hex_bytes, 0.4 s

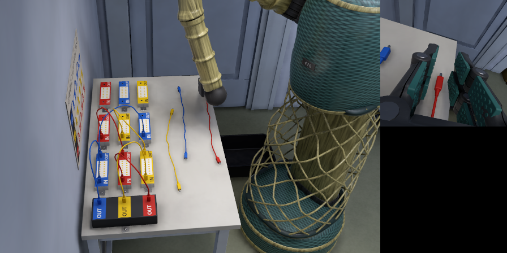R 115 1152 1526, -13 45 88, 99 1 14, 26. Camera 1219, 3 68 74, 100 -4 0

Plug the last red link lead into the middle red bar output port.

7AB827855801800800C49
